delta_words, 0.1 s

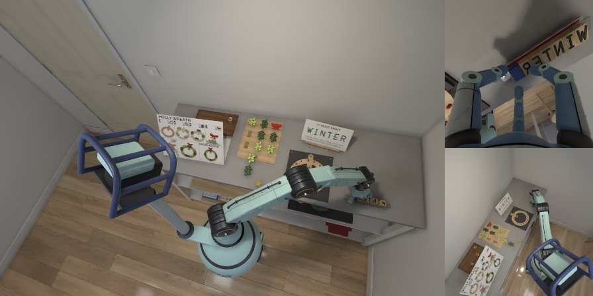R 474 1366 396, 16 99 -4, 20 -7 -98, 44, tips 0 -30 147, 26 15 147, -26 15 146. Base. Camera 2266, -15 87 47, 99 17 0

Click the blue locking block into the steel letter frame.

R right 3 down 2 near 1 tipnear 2 tipright 6 open 1t500500499i500500500m500500500 B500500500
